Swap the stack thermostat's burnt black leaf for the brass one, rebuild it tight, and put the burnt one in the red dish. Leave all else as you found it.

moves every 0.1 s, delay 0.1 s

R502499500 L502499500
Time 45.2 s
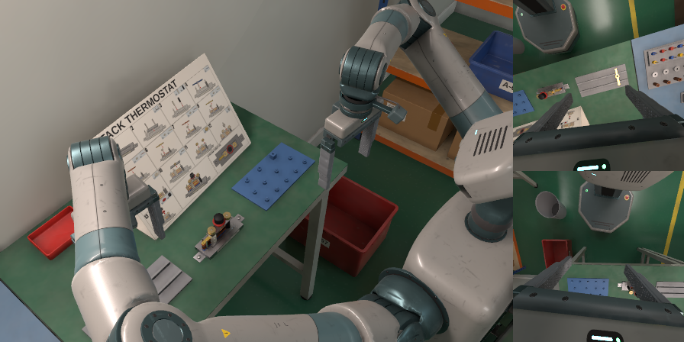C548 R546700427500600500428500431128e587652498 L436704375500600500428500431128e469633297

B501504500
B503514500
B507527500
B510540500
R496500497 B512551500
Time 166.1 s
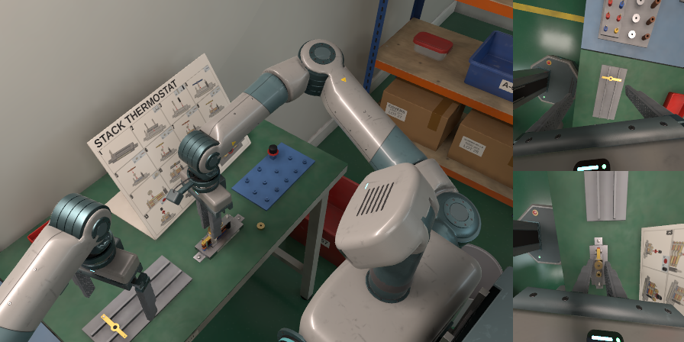C548 R469742417500600499443501582028e533664472 L431718357500600500406500535128e402667279

R501499500501572500500
R501499500500572500500
R501499500500573500500e501481492
R502499500500573500500
R502498500501572500500
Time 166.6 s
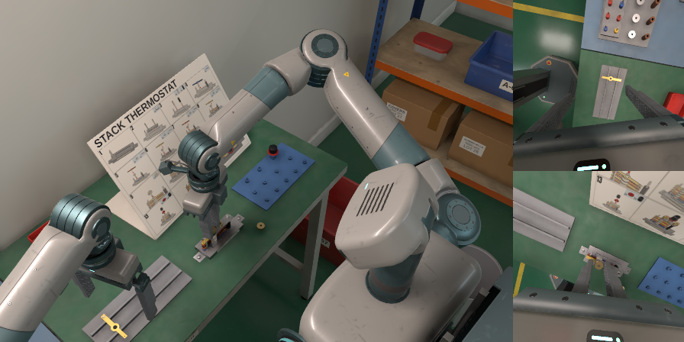C548 R469742417500600500557500582028e534654468 L431717357500600500406500535128e402667279

R502499499500572500500
R501499500500572500500e499477487
R501499500500572500500
R501499500501572500500
R502499500500571500500
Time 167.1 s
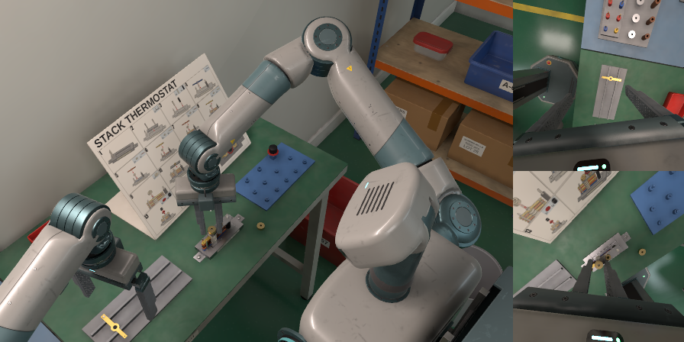C548 R469742417500600500599500487028e534643462 L431718357500600500406500535128e402667279

R502499500500553500500
R501499500500529500500
R501499500
hold
hold
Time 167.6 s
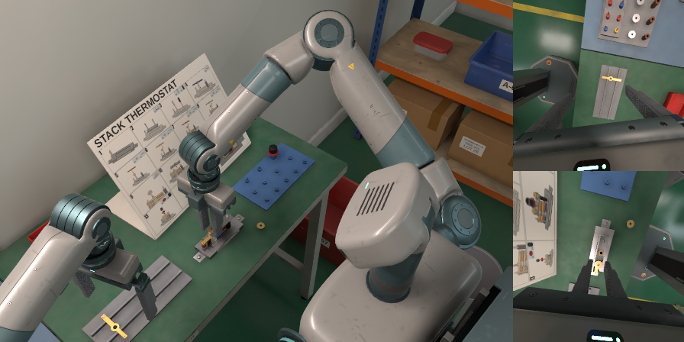C548 R469742417500600500582500443028e534638459 L431718357500600500406500535128e402667279

R502499500500475500482
R502499500500451500500
R502499500500433500500
R501499500499429500500
R501499500499428500500e499525514
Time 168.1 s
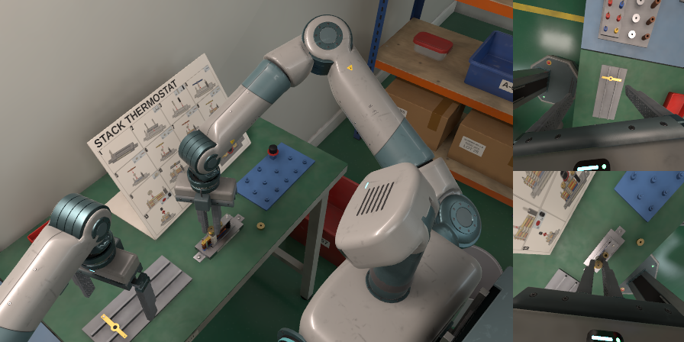C548 R470742417500600500600500496018e534643462 L431718357500600500406500535128e402667279

R501499500499428500500
R501499500500428501500
R501499499500427501500
R501500499500427501500
R501499500499428500500e498522509
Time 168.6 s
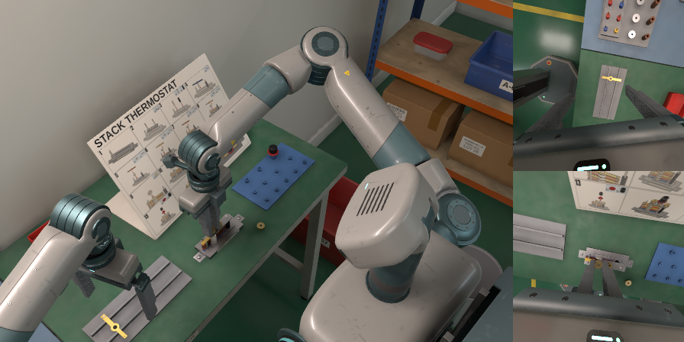C548 R469742417500600500539500592018e534656469 L431717357500600500406500535128e402667279

R501499500499428500500
R501500500499428500500
R501500499500427501500e498519506
R501500499499428501500
R501500499499429500500
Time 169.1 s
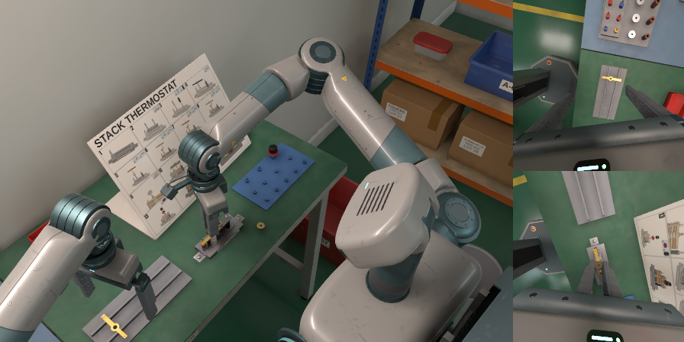C548 R469742417500600500435500576018e533664472 L431718357500600500406500535128e402667279

R501499499499430500500e498516504
R501499499500431500500
R502499499500431501500
R502499499499431500500
R502500499499431500500
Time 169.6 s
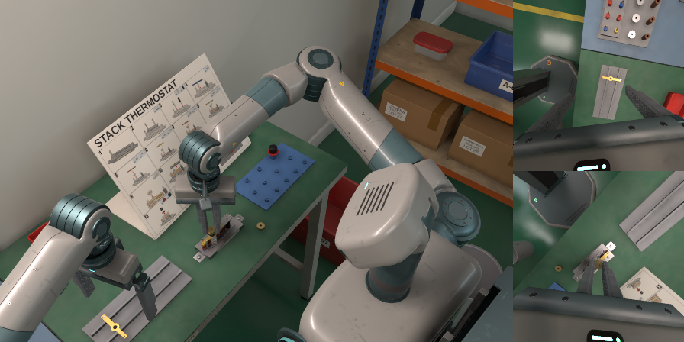C548 R469742417500600500402500481018e532671474 L431718357500600500406500535128e402667279

R501500500499431500500e498514502
R501500500500431500500
R501499500500431500500
R502499499500431500500
R502499500500431500500e499511502
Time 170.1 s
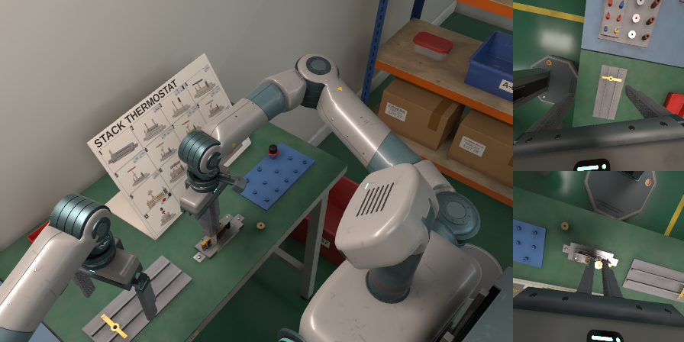C548 R469742417500600500467500405018e532677475 L431718357500600500406500535128e402667279

R502500500500431500500
R502500500499442500500
R501500500499464500500
R501500500499495500510
R502499500500528500500
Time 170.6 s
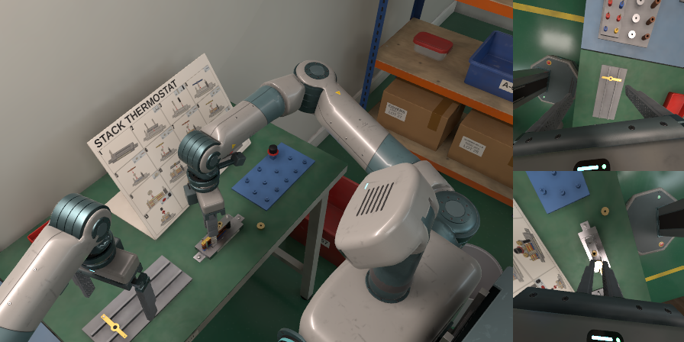C548 R469742417500600500537500407028e531680475 L431718357500600500406500535128e402667279

R502499500500552500500
R501499499501565500500e501489499
R501499499500568500500
R501499500500569500500
R501499500500569500500e503487499
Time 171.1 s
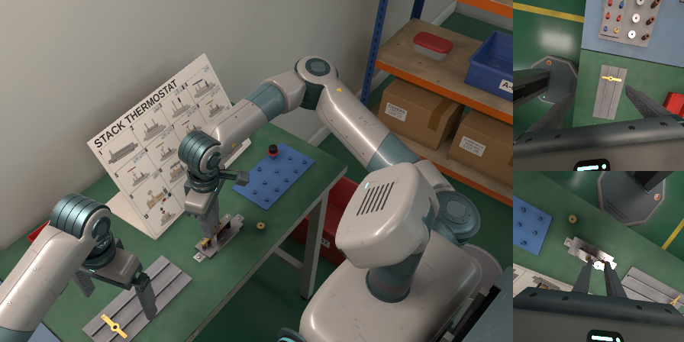C548 R469742417500600500450500414028e532676475 L431718357500600500406500535128e402667279

R502499500500569500500
R501499500500569500500
R501499500500569500500
R501499500500569500500e501487497
R502499500500569500500
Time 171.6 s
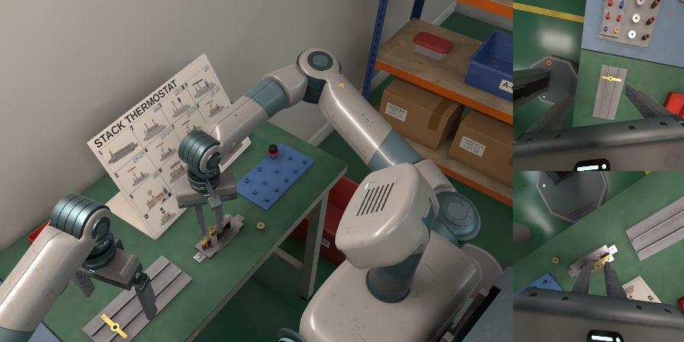C548 R469742417500600500400500501028e533670474 L431717357500600500406500535128e402667279

R502498500500569500500
R502499500500569500500
R501499500500570500500e501484495
R501500499500572500500
R501499500500572500500
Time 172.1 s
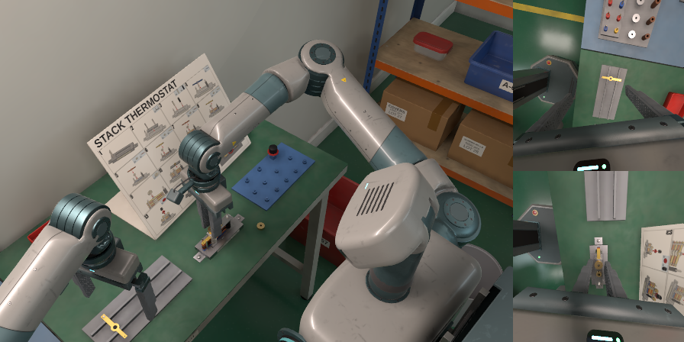C548 R469742417500600500452500588028e533663472 L431718357500600500406500535128e402667279

R501499500500572500500
R501499500500572500500e500481492
R501499500501572500500
R501498500501573500500
R502499500500573500500
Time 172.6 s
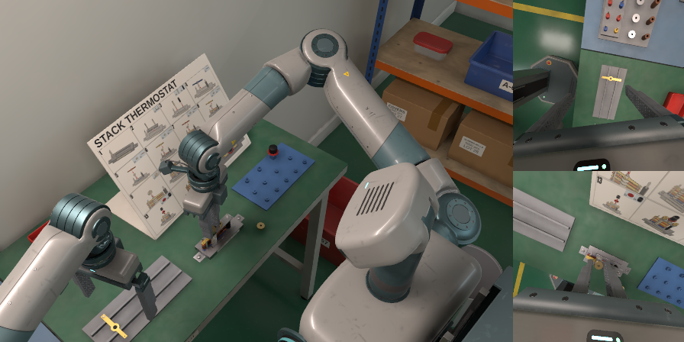C548 R469742417500600500547500588028e534656469 L431717357500600500406500535128e402667279

R502499500500572500500e501479489
R502499500500572500500
R501499500500572500500
R501499499500572500500
R501499500500571500500
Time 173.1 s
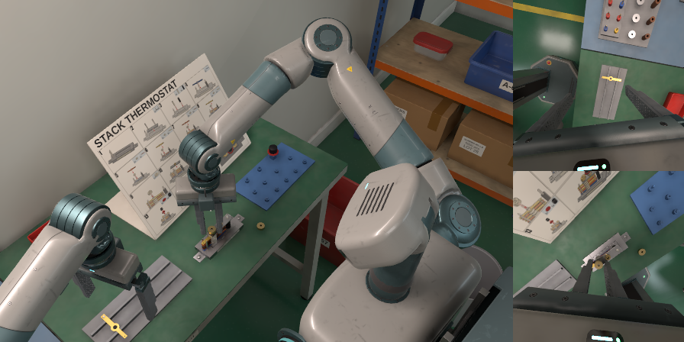C548 R469742417500600500600500498028e534646464 L431718357500600500406500535128e402667279

R501499500500553500500
R501499500500529500500
hold
hold
hold
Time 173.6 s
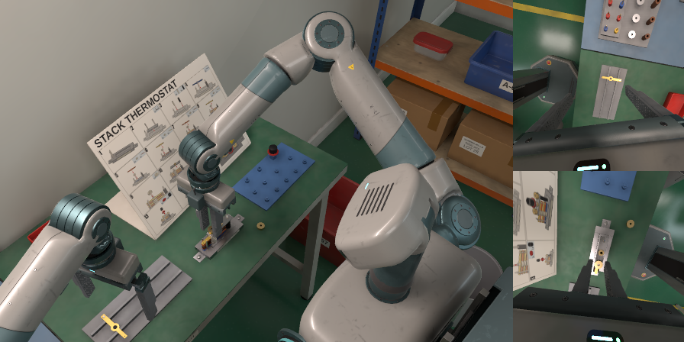C548 R469742417500600500582500443028e534640460 L431718357500600500406500535128e402667279

R502499500500500500482
hold
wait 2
R501499500500498500500
R501499500500480500500e498506504
R501499500500456500500
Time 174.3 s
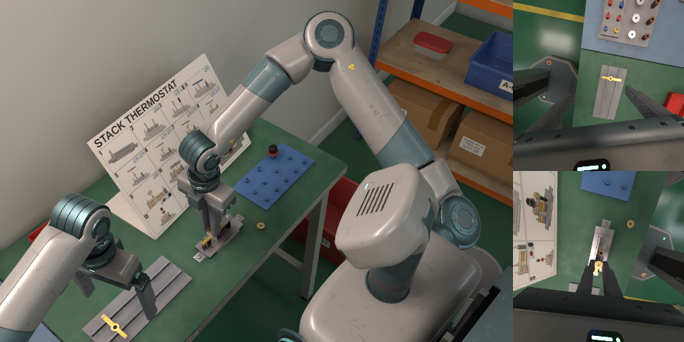C548 R469742417500600500583500445019e534640460 L431718357500600500406500535128e402667279

R502499500500438500500
R502499500500430500500
R502499500500428500500
R501499500499428500500
R501499500499428501500e499524512
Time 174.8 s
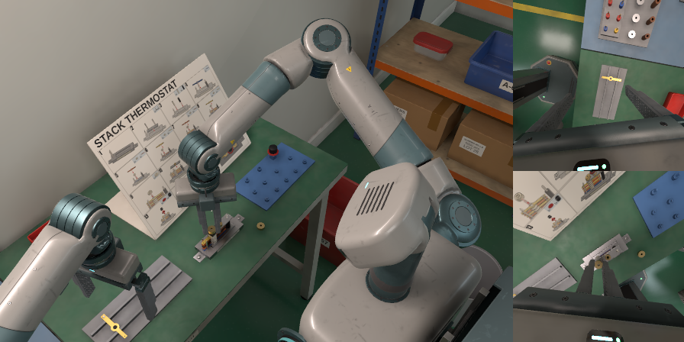C548 R470742417500600500594500535019e534650466 L431718357500600500406500535128e402667279

R501499500499428501500
R501499500500428501500
R501499499500428501500
R501499500500427500500e498520507
R501499499499427500500
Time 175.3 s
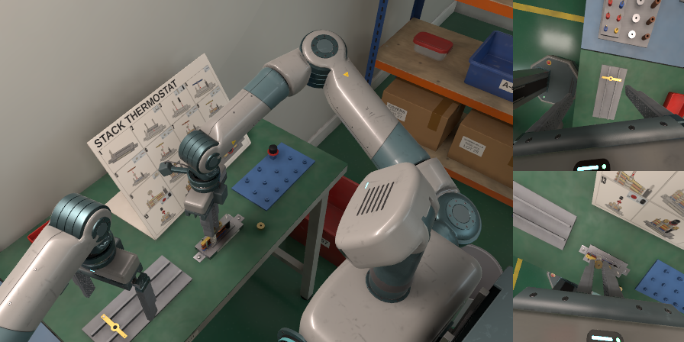C548 R469742417500600500522500597019e534658470 L431718357500600500406500535128e402667279

R501499499499428500500
R501499499499428500500
R501499499499429501500e498518505
R501499499499430501500
R501499499500430501500
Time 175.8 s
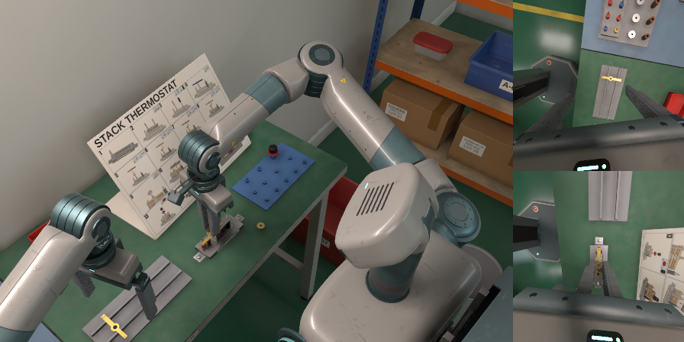C548 R469742417500600500417500556019e533667473 L431717357500600500406500535128e402667279

R502499499500431500500
R502499500500431500500e497514502
R501499500500431500500
R501499500500431500500
R501500500500431500500
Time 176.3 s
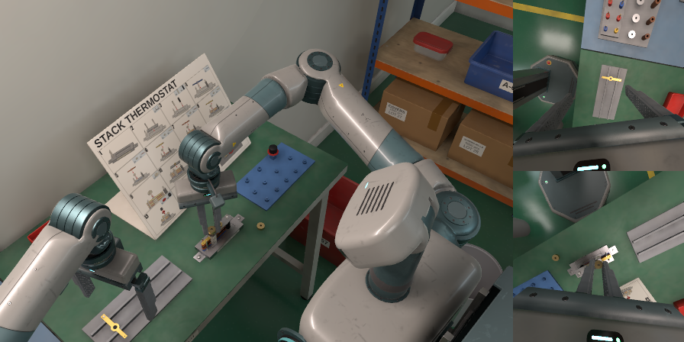C548 R469742417500600500406500465018e532672474 L431718357500600500406500535128e402667279

R501499500500431500500e498511501
R502499500500431500500
R502499500500431500500
R502499500500431500500
R501499500500438500500
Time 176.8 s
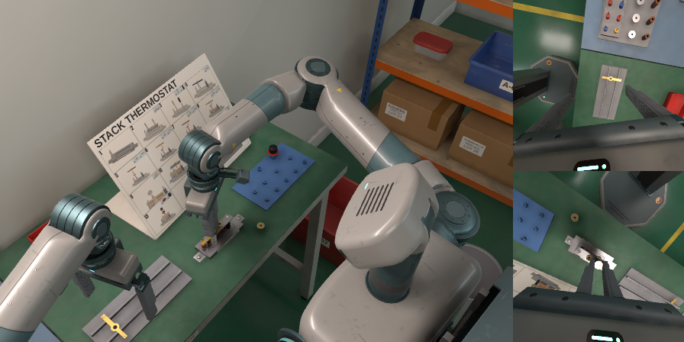C548 R469742417500600500494500400018e531679475 L431718357500600500406500535128e402667279

R501499500500459500500
R501499500500488500510e500499500
R502499499500523500509
R502499500500549500500
R501499500500564500500
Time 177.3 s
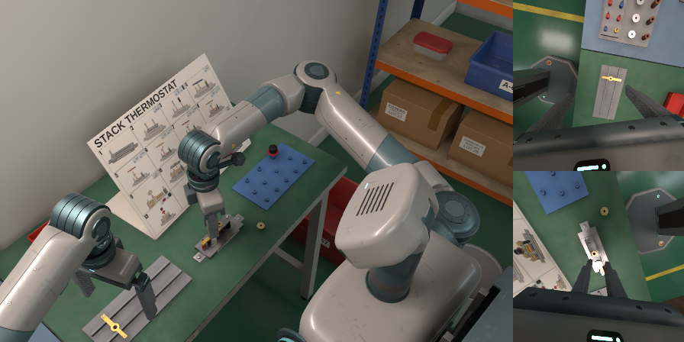C548 R469742417500600500530500405028e531679475 L431717357500600500406500535128e402667279

R501500500500569500500
R501500500500570500500e501488498
R502499500500570500500
R502498500500570500500
R502499500500570500500
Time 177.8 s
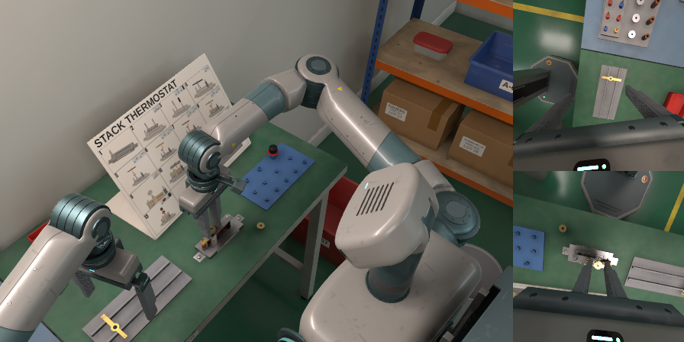C548 R469742417500600500427500432027e532673474 L431718357500600500406500535128e402667279

R501499500500570500500
R501499500500570500500e501486497
R501499499500570500500
R501499500500570500500
R501499500500570500500
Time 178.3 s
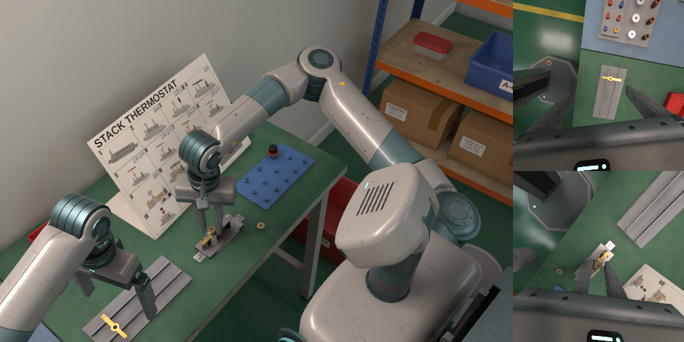C548 R469742417500600500402500521027e533669473 L431717357500600500406500535128e402667279

R501499500500570500500e501484495
R501499500500570500500
R502499500500570500500
R502499500500559500500
R502499499500537500500
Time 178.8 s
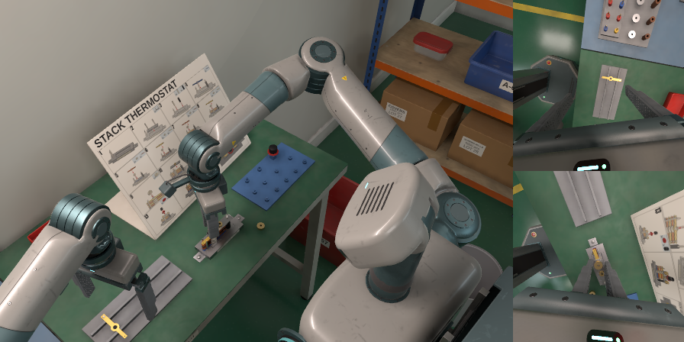C548 R469742417500600500481500598027e534661471 L431718357500600500406500535128e402667279

hold
R501499500
hold
hold
R501499500500500500483
